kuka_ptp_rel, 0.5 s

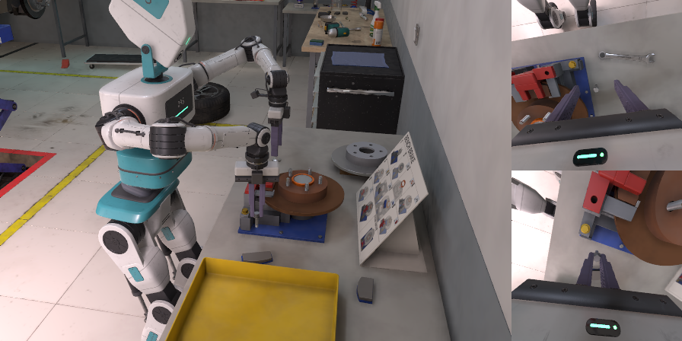R joints 109 35 -113 103 -77 75 -44, 452 -154 105, 0 0 -100, 96 29 0, 16. L joints 116 46 -111 111 -74 82 -114, 424 204 160, 0 0 -100, -10 100 0, 84. Torso joints 356. Base. Camera 797 -1351 909, -25 85 -47, 96 28 0

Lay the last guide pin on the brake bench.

R: PTP_REL {A1 -3.54, A2 0.06, A3 -2.38, A4 -0.88, A5 -3.46, A6 -3.68, A7 9.47}
R: GRIP(0.0)
